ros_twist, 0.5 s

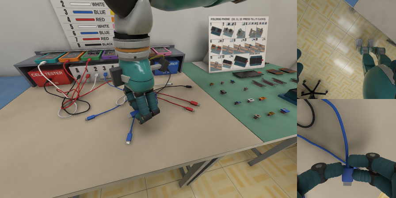R 315 -176 57, -1 0 -100, -98 18 0, 8, tips 0 -12 129, 12 10 129, -12 15 131. L 346 331 490, 0 0 -100, 0 -100 0, 126, tips 0 75 145, 12 -74 147, -12 -74 147. Base. Head -46 39. Camera 168 -61 255, 54 -56 -63, -72 -70 0

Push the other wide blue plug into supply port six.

right_twist: {linear: {x: 0.105, y: -0.049, z: 0.009}, angular: {x: -0.01, y: -0.01, z: -1.61}}
right_gripper: {position: 0.000}
right_thumb: {thumb_x: 0.000, thumb_y: 0.000, thumb_z: 0.000}
right_index: {index_x: 0.000, index_y: 0.000, index_z: 0.000}
right_middle: {middle_x: 0.000, middle_y: 0.000, middle_z: 0.000}
left_twist: {linear: {x: 0.000, y: 0.000, z: 0.000}, angular: {x: 0.00, y: 0.00, z: 0.00}}
left_gripper: {position: 0.126}
left_thumb: {thumb_x: 0.000, thumb_y: 0.000, thumb_z: 0.000}
left_index: {index_x: 0.000, index_y: 0.000, index_z: 0.000}
left_middle: {middle_x: 0.000, middle_y: 0.000, middle_z: 0.000}
cmd_vel: {linear: {x: 0.000, y: 0.000}, angular: {z: 0.000}}
head: {pan: 0.00, tilt: 0.00}
